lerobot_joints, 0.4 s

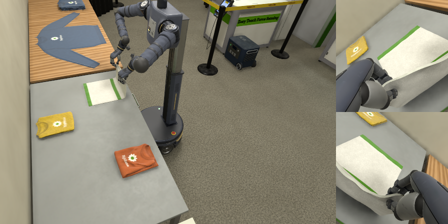R joints 55 56 -104 131 6 -65 94, 370 -150 950, -2 10 -100, 99 12 -1, 0, tips 16 47 121, 23 57 125, 3 57 125, -12 52 122, -28 53 109. L joints 75 34 -126 127 11 -71 115, 373 77 950, -3 -10 -99, -99 14 1, 0, tips 14 -44 122, 17 -58 126, 4 -54 125, -12 -49 122, -27 -51 110. Torso joints 866. Base. Camera 718 1495 2026, -34 -63 -69, -91 40 8
{"right_j1.pos": 54.9, "right_j2.pos": 55.8, "right_j3.pos": -104.5, "right_j4.pos": 130.9, "right_j5.pos": 6.1, "right_j6.pos": -64.8, "right_j7.pos": 94.2, "right_grip.pos": 0, "right_thumb_x.pos": 15.9, "right_thumb_y.pos": 47.5, "right_thumb_z.pos": 121.2, "right_index_x.pos": 22.8, "right_index_y.pos": 57.3, "right_index_z.pos": 125.4, "right_middle_x.pos": 3.2, "right_middle_y.pos": 57.1, "right_middle_z.pos": 124.8, "right_ring_x.pos": -12.2, "right_ring_y.pos": 51.6, "right_ring_z.pos": 121.7, "right_little_x.pos": -28.0, "right_little_y.pos": 53.4, "right_little_z.pos": 109.0, "left_j1.pos": 75.1, "left_j2.pos": 34.2, "left_j3.pos": -125.7, "left_j4.pos": 127.3, "left_j5.pos": 10.9, "left_j6.pos": -70.7, "left_j7.pos": 115.2, "left_grip.pos": 0, "left_thumb_x.pos": 13.8, "left_thumb_y.pos": -44.4, "left_thumb_z.pos": 122.1, "left_index_x.pos": 16.6, "left_index_y.pos": -58.5, "left_index_z.pos": 126.0, "left_middle_x.pos": 4.1, "left_middle_y.pos": -54.1, "left_middle_z.pos": 125.2, "left_ring_x.pos": -12.2, "left_ring_y.pos": -48.7, "left_ring_z.pos": 121.7, "left_little_x.pos": -27.2, "left_little_y.pos": -51.1, "left_little_z.pos": 109.6, "t1.pos": 866.2, "forward.pos": 0.0, "left.pos": 0.0, "turn_left.pos": 0.0}

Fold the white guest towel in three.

{"right_j1.pos": 59.5, "right_j2.pos": 51.9, "right_j3.pos": -104.5, "right_j4.pos": 122.2, "right_j5.pos": 26.0, "right_j6.pos": -60.0, "right_j7.pos": 86.4, "right_grip.pos": 0, "right_thumb_x.pos": 19.0, "right_thumb_y.pos": 70.7, "right_thumb_z.pos": 108.4, "right_index_x.pos": 20.0, "right_index_y.pos": 38.9, "right_index_z.pos": 117.4, "right_middle_x.pos": 4.1, "right_middle_y.pos": 48.4, "right_middle_z.pos": 120.7, "right_ring_x.pos": -12.2, "right_ring_y.pos": 52.4, "right_ring_z.pos": 121.6, "right_little_x.pos": -27.9, "right_little_y.pos": 53.4, "right_little_z.pos": 109.0, "left_j1.pos": 78.6, "left_j2.pos": 31.5, "left_j3.pos": -126.0, "left_j4.pos": 118.4, "left_j5.pos": 29.1, "left_j6.pos": -58.5, "left_j7.pos": 108.3, "left_grip.pos": 0, "left_thumb_x.pos": 18.8, "left_thumb_y.pos": -71.4, "left_thumb_z.pos": 108.2, "left_index_x.pos": 19.2, "left_index_y.pos": -36.9, "left_index_z.pos": 117.3, "left_middle_x.pos": 4.7, "left_middle_y.pos": -45.6, "left_middle_z.pos": 120.7, "left_ring_x.pos": -12.2, "left_ring_y.pos": -48.7, "left_ring_z.pos": 121.7, "left_little_x.pos": -27.1, "left_little_y.pos": -51.1, "left_little_z.pos": 109.6, "t1.pos": 865.6, "forward.pos": 0.0, "left.pos": 0.0, "turn_left.pos": 0.0}
